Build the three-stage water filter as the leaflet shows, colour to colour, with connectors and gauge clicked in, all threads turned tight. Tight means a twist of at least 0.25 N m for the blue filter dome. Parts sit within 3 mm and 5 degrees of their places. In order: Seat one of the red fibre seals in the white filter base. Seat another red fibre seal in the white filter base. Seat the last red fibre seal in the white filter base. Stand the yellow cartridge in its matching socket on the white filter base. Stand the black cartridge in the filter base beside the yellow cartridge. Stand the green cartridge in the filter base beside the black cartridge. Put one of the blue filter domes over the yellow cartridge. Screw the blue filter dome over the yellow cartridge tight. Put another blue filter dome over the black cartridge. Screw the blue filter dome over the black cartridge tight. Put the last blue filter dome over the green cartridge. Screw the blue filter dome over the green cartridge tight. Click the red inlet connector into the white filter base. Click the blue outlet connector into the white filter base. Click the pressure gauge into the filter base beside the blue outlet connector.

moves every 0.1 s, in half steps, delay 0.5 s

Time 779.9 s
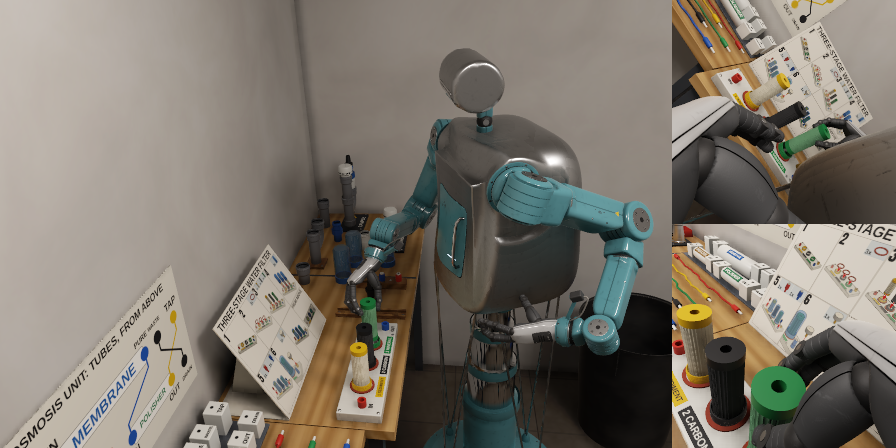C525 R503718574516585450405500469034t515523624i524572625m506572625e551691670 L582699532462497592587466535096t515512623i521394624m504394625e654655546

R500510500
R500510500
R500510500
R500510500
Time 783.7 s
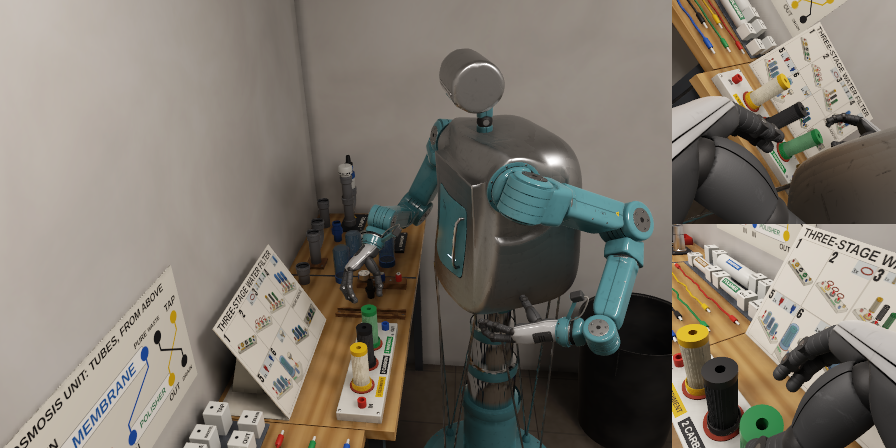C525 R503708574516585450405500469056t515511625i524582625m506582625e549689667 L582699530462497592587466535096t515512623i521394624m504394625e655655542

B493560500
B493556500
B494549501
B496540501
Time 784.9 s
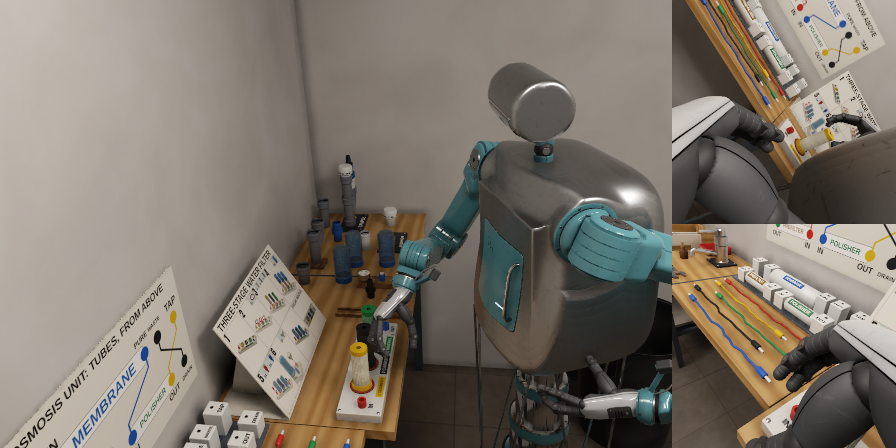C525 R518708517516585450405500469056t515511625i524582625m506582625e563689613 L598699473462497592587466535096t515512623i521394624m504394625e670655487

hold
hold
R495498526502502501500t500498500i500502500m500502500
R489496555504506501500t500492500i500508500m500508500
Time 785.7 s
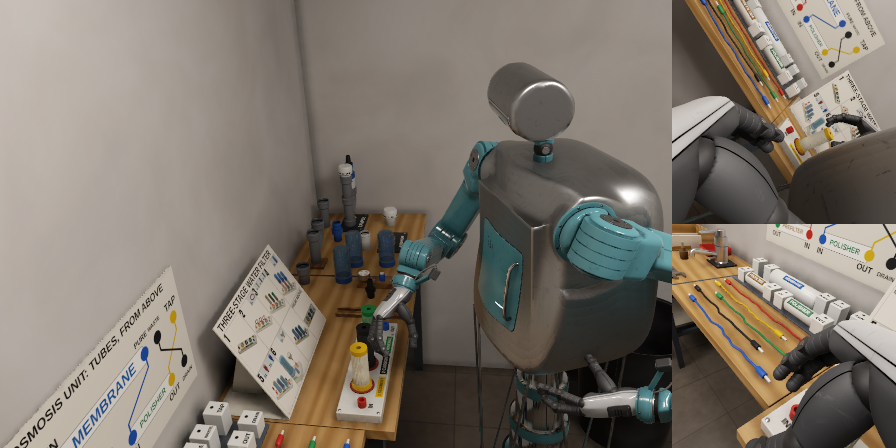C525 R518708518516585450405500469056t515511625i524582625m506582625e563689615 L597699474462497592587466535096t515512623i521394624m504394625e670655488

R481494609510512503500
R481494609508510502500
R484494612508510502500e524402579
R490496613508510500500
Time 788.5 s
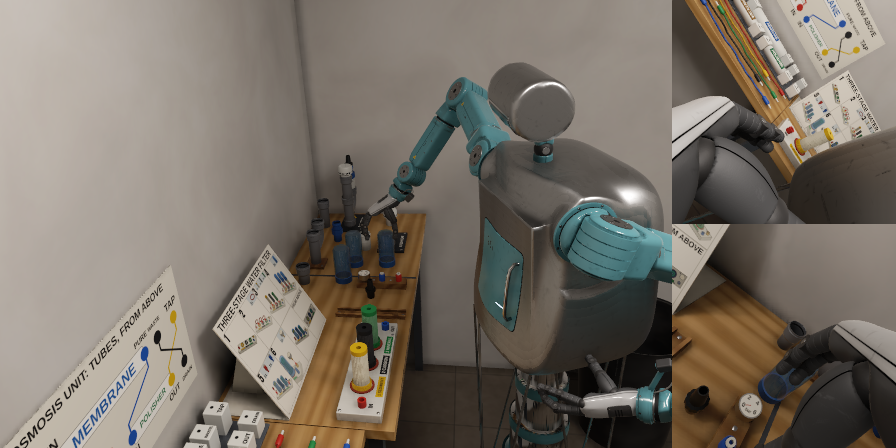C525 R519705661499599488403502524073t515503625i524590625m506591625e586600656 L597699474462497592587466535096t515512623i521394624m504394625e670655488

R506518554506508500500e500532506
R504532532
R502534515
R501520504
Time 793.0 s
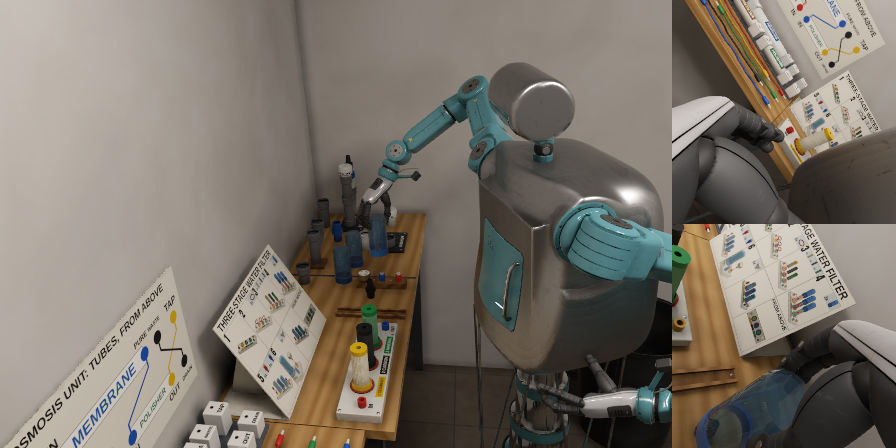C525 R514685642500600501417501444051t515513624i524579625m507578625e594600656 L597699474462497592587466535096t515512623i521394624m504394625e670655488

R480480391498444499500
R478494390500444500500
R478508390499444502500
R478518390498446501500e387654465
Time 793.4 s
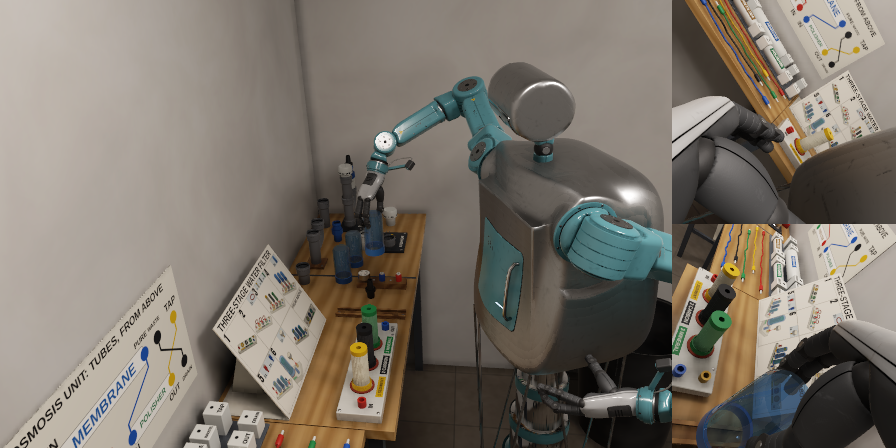C525 R511675624500600501441501420051t515513624i524579625m507578625e589600656 L597699474462497592587466535096t515512623i521394624m504394625e670655488

R478522390498444499500e380636438
R479524386500442500500e381604420
R479526386500444500500
R481524389500444500500
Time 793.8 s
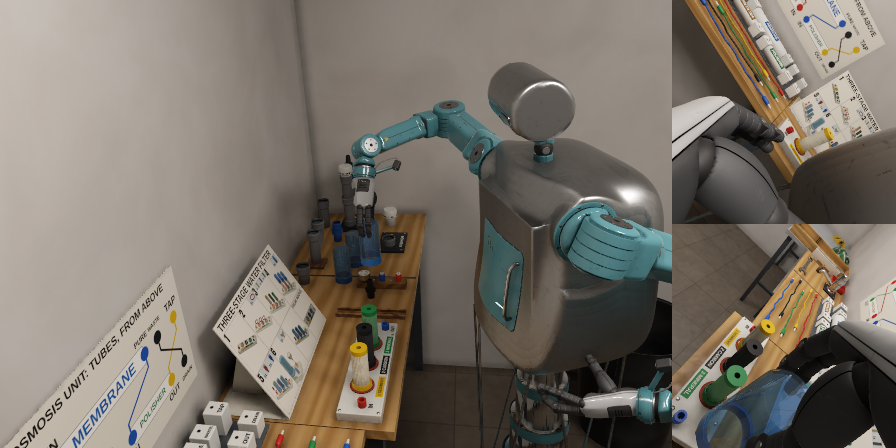C525 R506672598500600501483501401051t515513624i524579625m507578625e568624658 L597699474462497592587466535096t515512623i521394624m504394625e670655488

R481524389500444500500
R481524389498442501500
R481524389498442501500
R482524393500446500500
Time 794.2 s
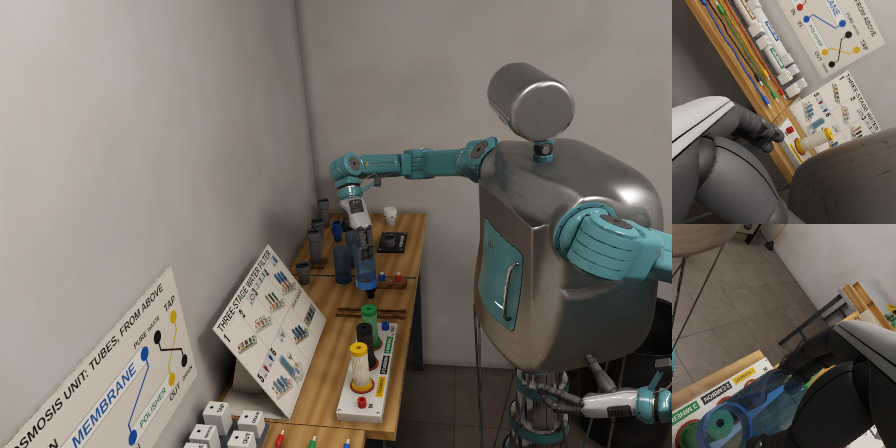C525 R502677575500600500524500403051t515513624i524579625m507578625e544647642 L597699474462497592587466535096t515512623i521394624m504394625e670655488

R482522398500450500500e445488381
R486518415499458502500e459476402
R490514439499468502500e474478427
R493508465499482502500
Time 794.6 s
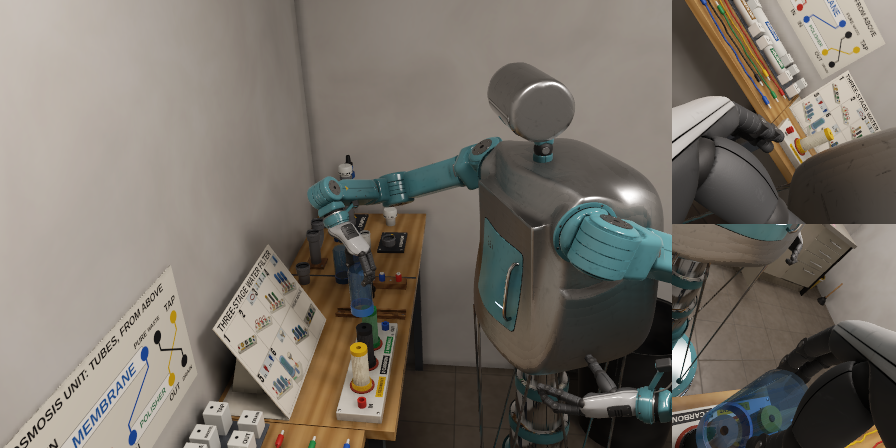C525 R498682551500600500562500421051t515513624i524579625m507578625e526654617 L597699474462497592587466535096t515512623i521394624m504394625e670655488

hold
R501500498500498500500
hold
R500498500
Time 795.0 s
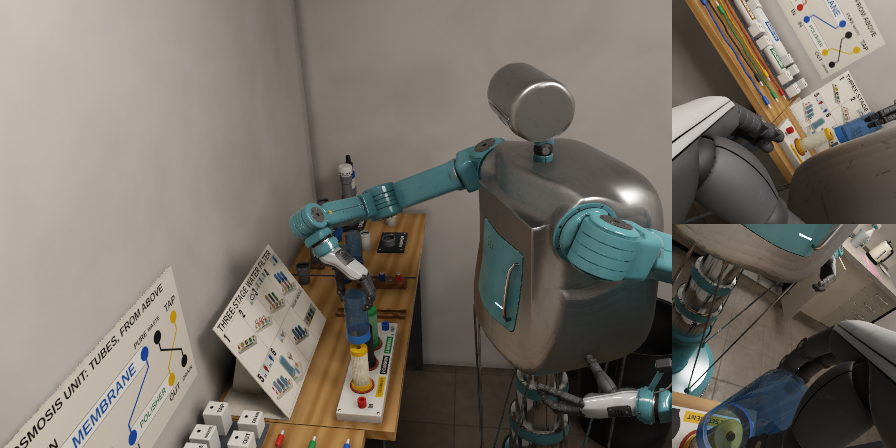C525 R494687533500600500583500445051t515513624i524579625m507578625e517650596 L597699474462497592587466535096t515512623i521394624m504394625e670655488

hold
R500506500
R502522499498498499500
R502528499498490499500
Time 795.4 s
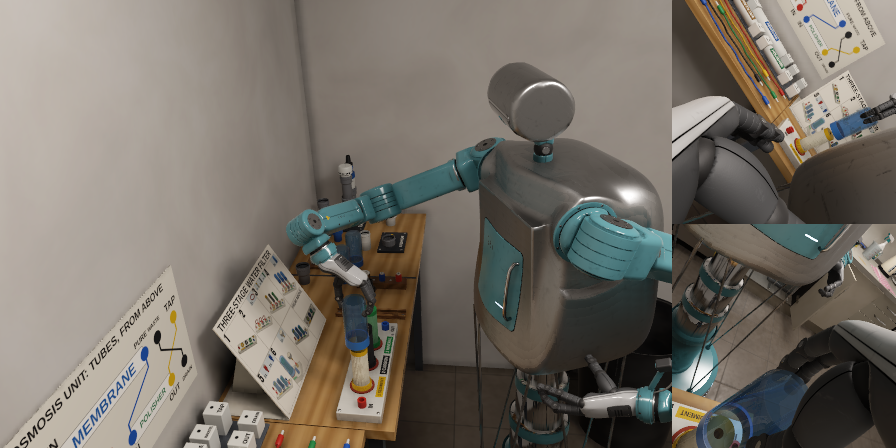C525 R494687532500600500585500448051t515513624i524579625m507578625e516650593 L597699474462497592587466535096t515512623i521394624m504394625e670655488

R502524499498474499500e497494482
R500526500498456499500e488476470
R500538500500440500500e484466452
R500548500500428500500e486462438
R500552500499422502500e490464431
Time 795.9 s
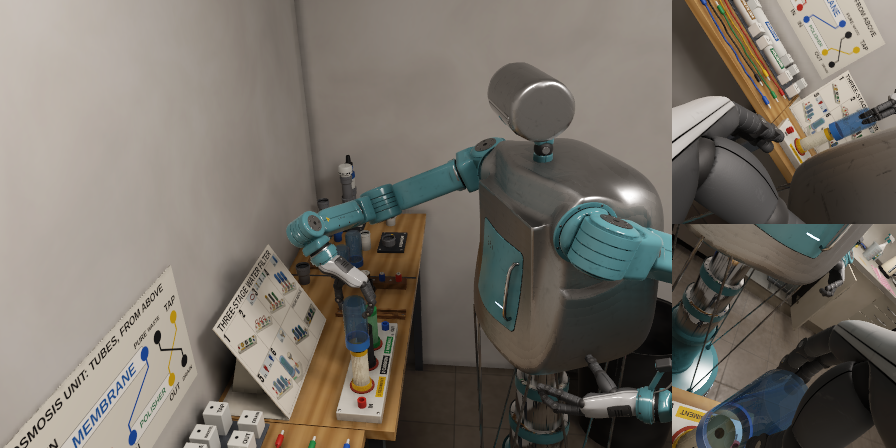C525 R494689532500600499585500448051t515513624i524579625m507578625e517650593 L597699474462497592587466535096t515512623i521394624m504394625e670655488

R499552502499422502500e500484432
R500552500499422502500e508502434
R502546501500428500500
R500536500500440500500
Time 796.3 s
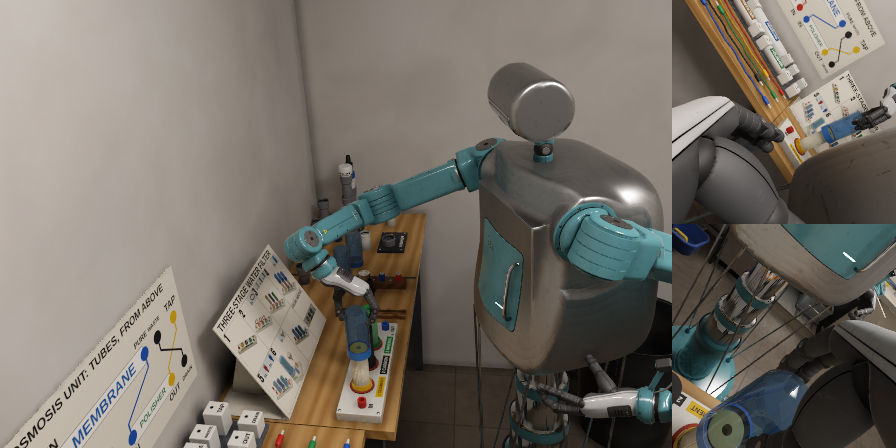C525 R495697531501600499598499482051t515513624i524579625m507578625e514645583 L597699474462497592587466535096t515512623i521394624m504394625e670655488

R500528500500458500500
R500524500500476500500
R500522500499490502500
R501522498
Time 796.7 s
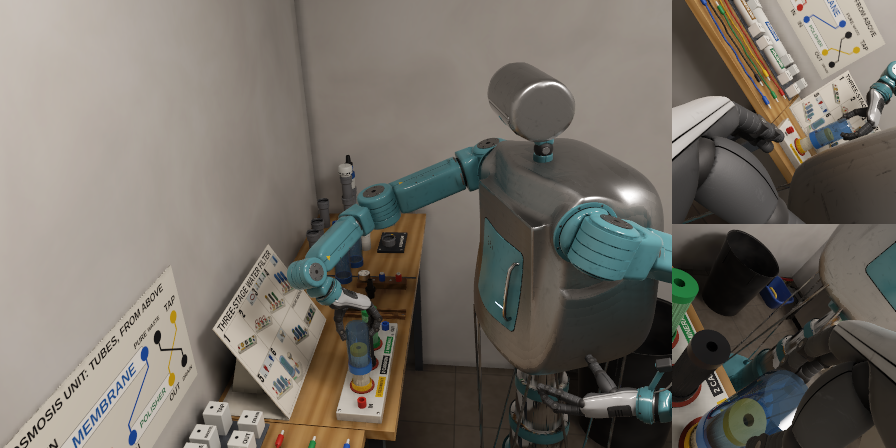C525 R495708532501600499593500538051t515513624i524579625m507578625e515644570 L597699474462497592587466535096t515512623i521394624m504394625e670655488

R500518500
hold
hold
hold
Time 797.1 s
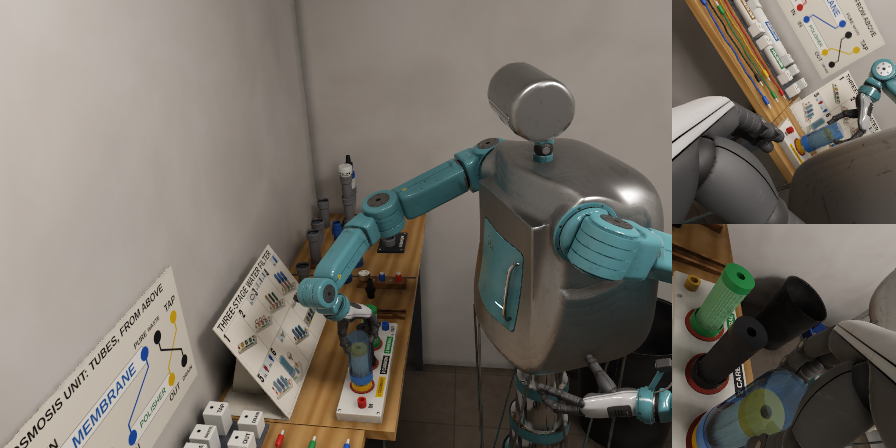C525 R495714532502600499579499561051t515513624i524579625m507578625e517646566 L597699474462497592587466535096t515512623i521394624m504394625e670655488

hold
Rt501526495i499487498m499487496e493482494
Re491468489
Rt501525495e493466488
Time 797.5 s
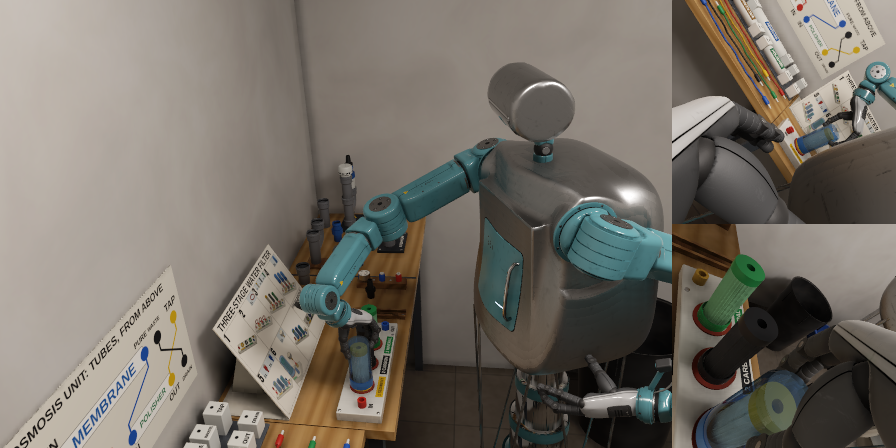C525 R495717532501600499579500561051t515513624i524579625m507578625e517647565 L597699474462497592587466535096t515512623i521394624m504394625e670655488

Rt502524496e495470486
Ri498488498m500488497e498470483
Re499470481
Re500474479
R501500498501500498500e504476476
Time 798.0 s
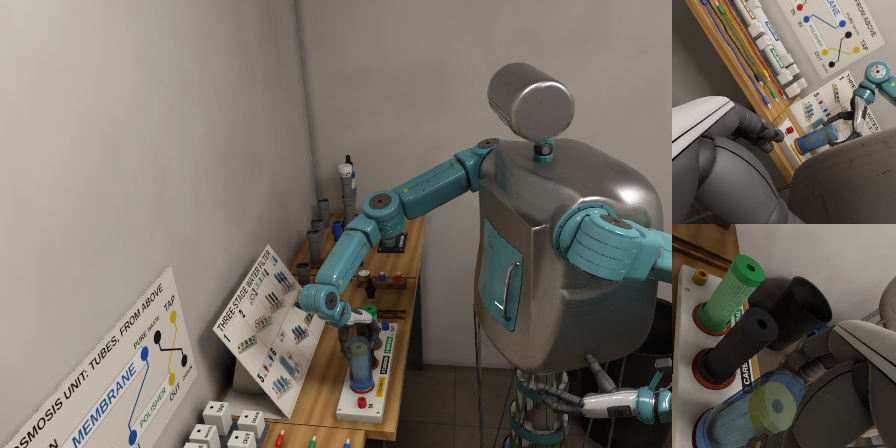C525 R495717532501600499579500561051t515513624i524578625m506578625e516642564 L597699474462497592587466535096t515512623i521394624m504394625e670655488

R501500498501506498500e505484481
R501498498500532500500e497504510
R501500498500562500500e491522539
R500500500500588500500
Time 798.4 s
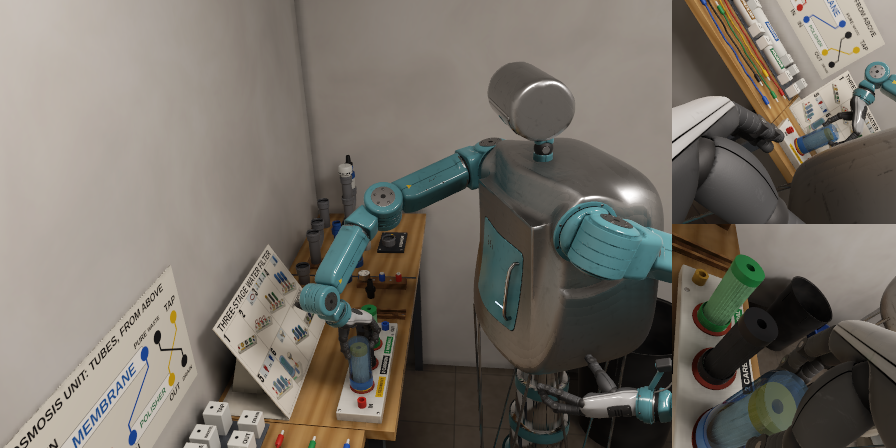C525 R495717532501600499579500561051t515512624i524578625m506578625e516636560 L597699474462497592587466535096t515512623i521394624m504394625e670655488

R500500500500600500500
R500500500500604500500
R498500499498606499500
R498500499498608499500t500524496
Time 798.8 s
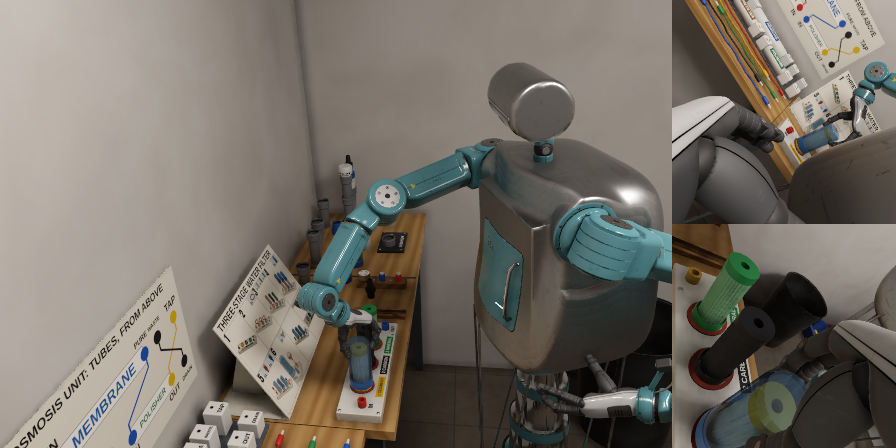C525 R495717532501600499588500548051t516512624i524579625m506578625e516636561 L597699474462497592587466535096t515512623i521394624m504394625e670655488

R498500499500606500500
R498500499500606500500
R498500499498606499500
R498500499498606499500
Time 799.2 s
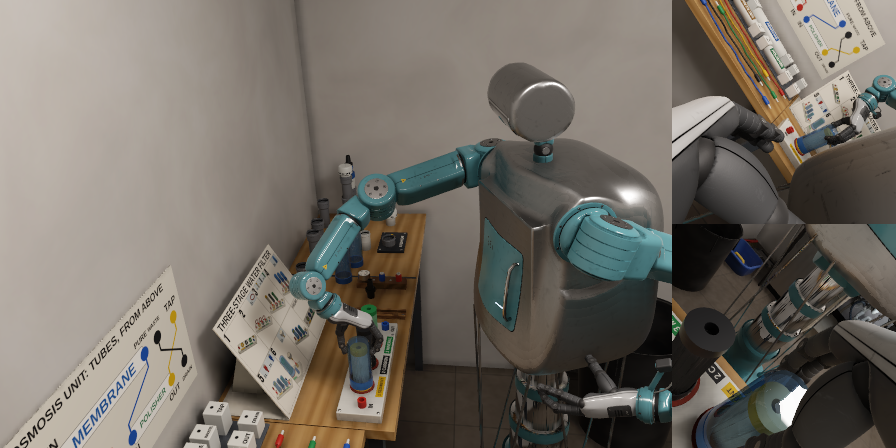C525 R495718532500600499598500478051t516512624i524579625m506578625e512634579 L597699474462497592587466535096t515512623i521394624m504394625e670655488

R498500499498598499500
R498498499498566499500
R498498499500536500500
R498498499500520500500
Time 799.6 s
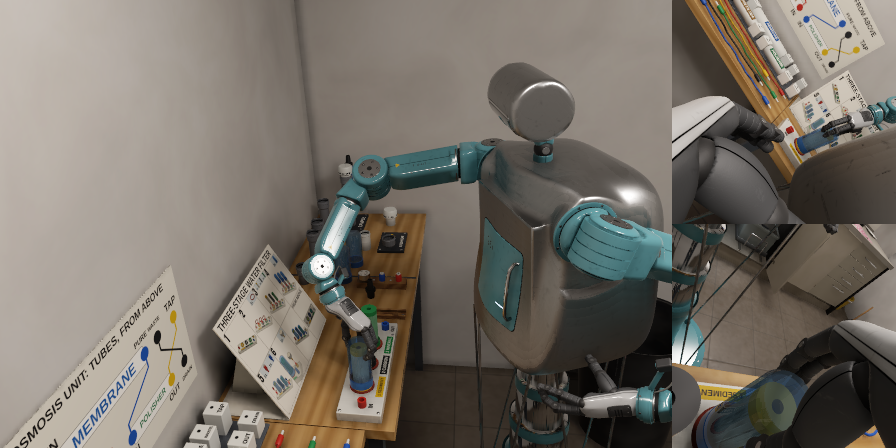C525 R494718531499600500554500416051t515512624i524578625m506578625e513628599 L597699474462497592587466535096t515512623i521394624m504394625e670655488

R498498499499516502500
R498500499499516502500
R498500499500516500500
R499498498498514499500
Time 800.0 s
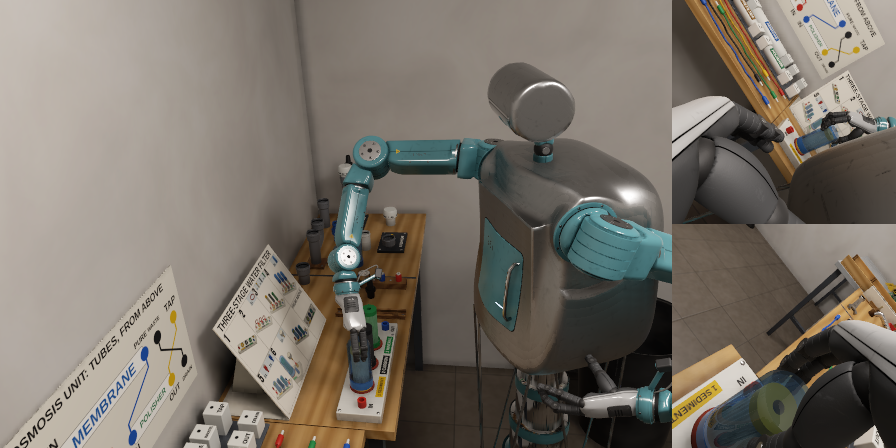C525 R494718532499600499499499400051t514512624i524578625m506578625e513619601 L597699474462497592587466535096t515512623i521394624m504394625e670655488

R499498498498516499500
R498498499500516500500e499486487
R498498499502516501500e499488489
R498498499502516501500e503502505
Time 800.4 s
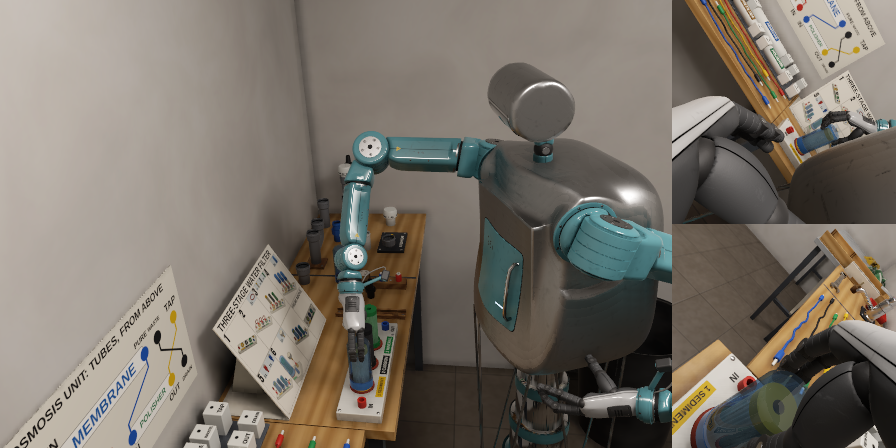C525 R494718532499600500486499401051t514512624i524578625m506578625e513616599 L597699474462497592587466535096t515512623i521394624m504394625e670655488

R498500501500516500500
R498500501499520502500
R498498501499526502500
R499498502500532500500
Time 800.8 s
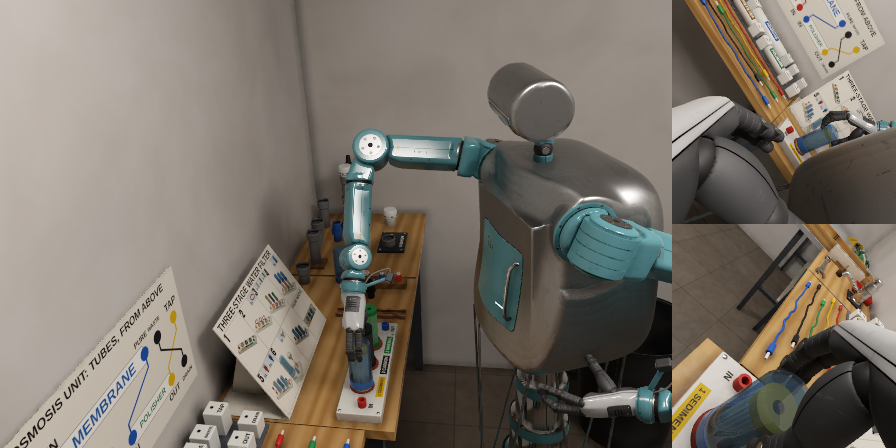C525 R494718531499600500475499403051t515512624i524578625m506578625e513613597 L597699474462497592587466535096t515512623i521394624m504394625e670655488

R498500501498536499500
R498500501500536500500e502522517
R499498502500536500500
R498500499500544500500e504538524
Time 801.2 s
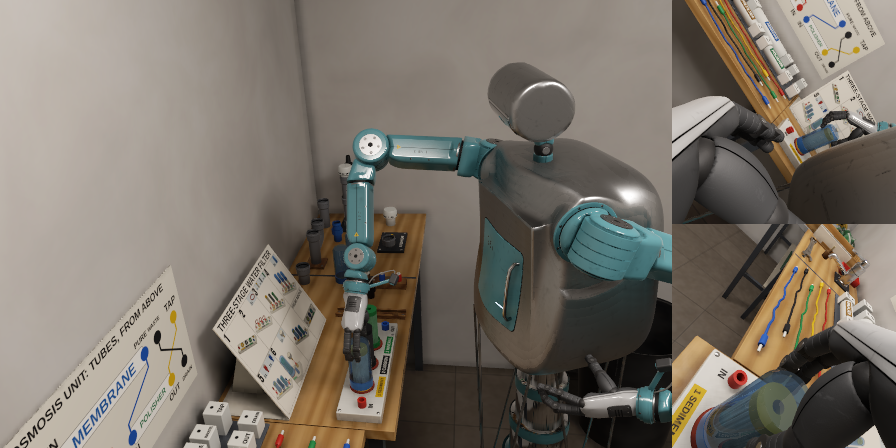C525 R494718532498600500462500408051t515512624i524578625m506578625e513615600 L598699474462497592587466535096t515512623i521394624m504394625e670655488

R498500499499570502500e507574527
R499500502499594502500
R499500504500604500500
R499500502500606500500e494550440
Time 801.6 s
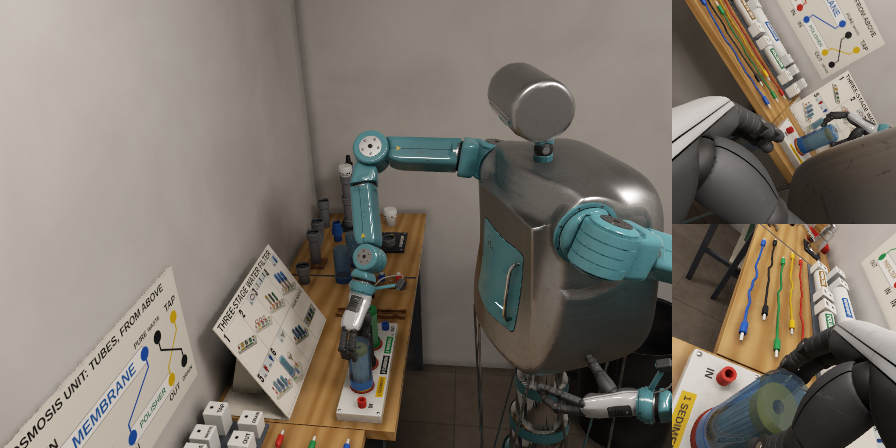C525 R494718532499600501440500420051t515512624i524578625m506578625e513619602 L598699474462497592587466535096t515512623i521394624m504394625e670655488

R499500502502606501500
R501500502502602501500e498542425
R501500502502590501500e500528432
R501500502501570502500
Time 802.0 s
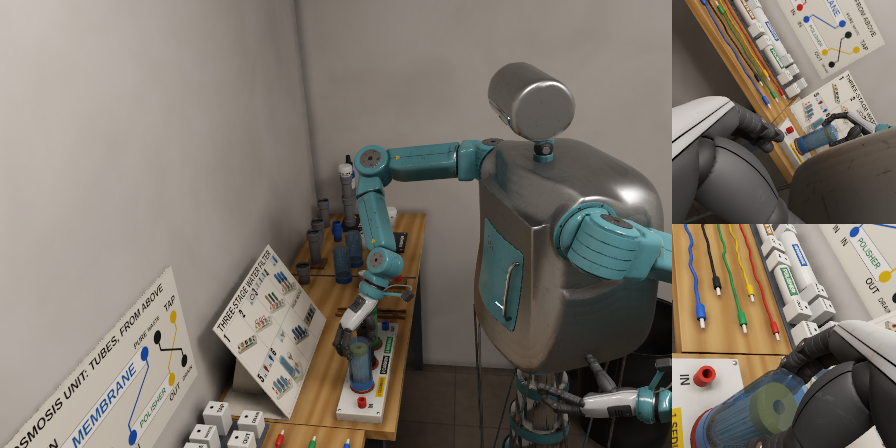C525 R494718532499600501407500464051t515512624i524578625m506578625e514633602 L597699474462497592587466535096t515512623i521394624m504394625e670655488

R502500501501538502500
R502498501500512500500
Rt503524496
hold
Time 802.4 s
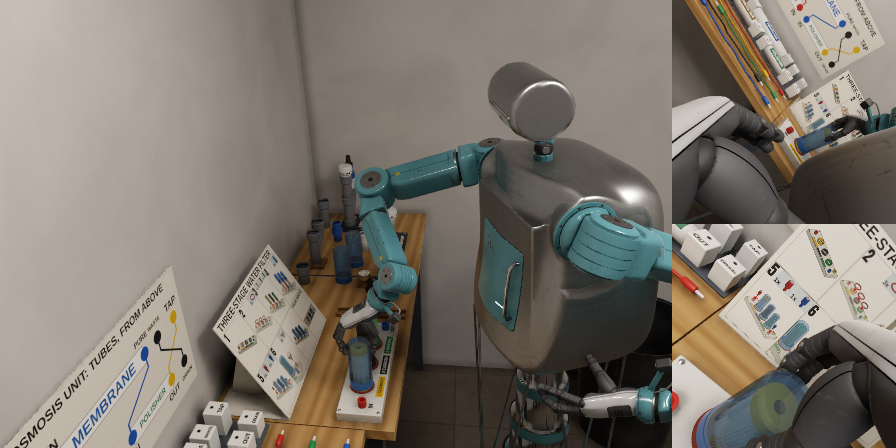C525 R494718532501600501407500537051t515512624i524578625m506578625e513641587 L597699474462497592587466535096t515512623i521394624m504394625e670655488

hold
Re508528510
Re518556519
Re525568521
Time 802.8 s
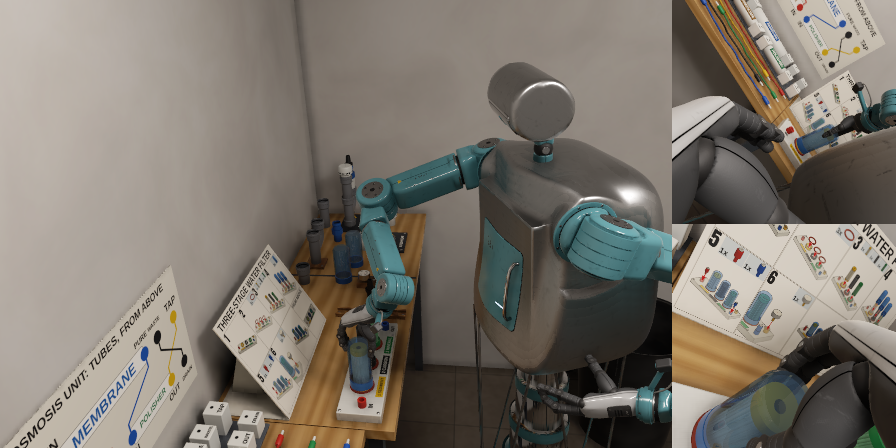C525 R494718532501600501419500559051t515512624i524578625m506578625e514643584 L597699474462497592587466535096t515512623i521394624m504394625e670655488

Re531568517
Re534566511
R500500500e536564506
Rt500517498i499492499m500492498e534556503
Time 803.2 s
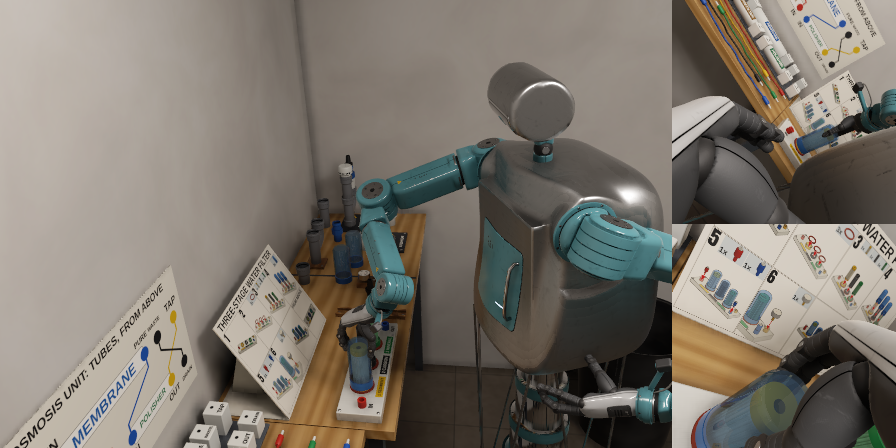C525 R494718532501600501419500559051t516512624i524578625m506578625e516649586 L597699474462497592587466535096t515512623i521394624m504394625e670655488

R500496500499500502500t500505500i500498500m500498500
R501494498498500501500t500499500i500501500m500501500
R501492498498500501500t500499500i500501500m500501500
R501490498499494502500t500498500i500502500m500502500
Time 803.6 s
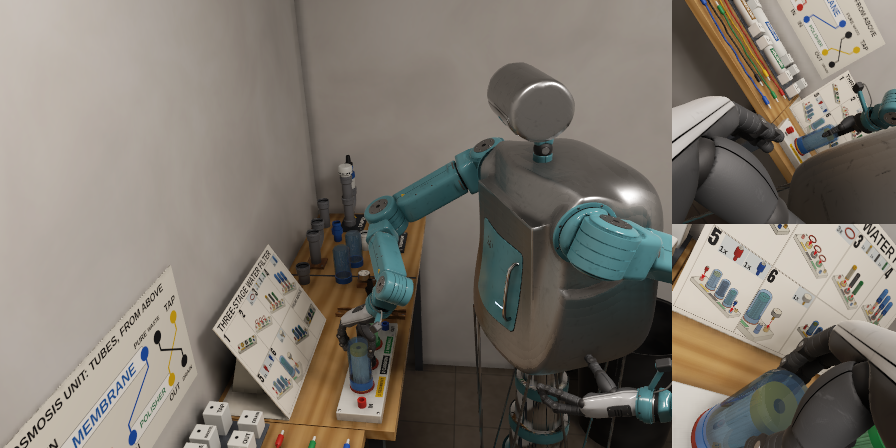C525 R494718532501600501419500559051t516512624i524578625m506578625e522663589 L597699474462497592587466535096t515512623i521394624m504394625e670655488

R499492498499468502500t500498500i500502500m500502500e490480528
R499494498500438500500t500494500i500506500m500507500e487470555
R499496502500414500500t500497500m500507499
R499496502500402500500t499498500i500504500m500505499
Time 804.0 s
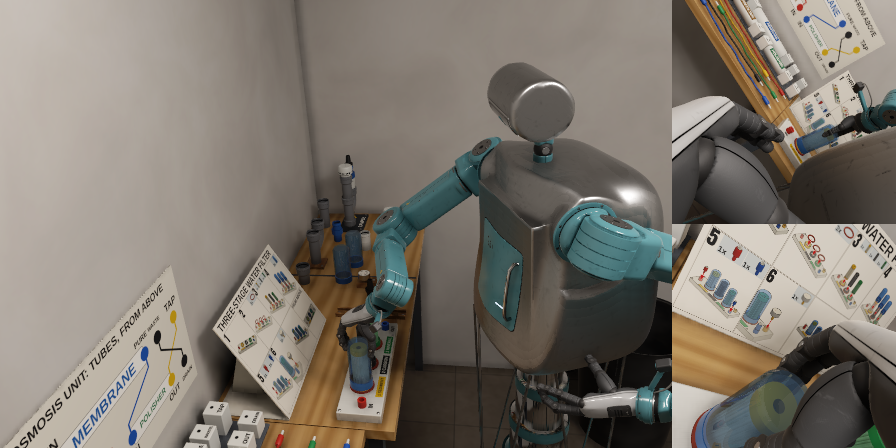C525 R494718532501600500420500560054t516511625i524580625m506580626e525667589 L597699474462497592587466535096t515512623i521394624m504394625e670655488

R500496500500398500500m500501500
R500494500500396500500t499501500
R500494500499394498500
R500496500499396498500e502442554
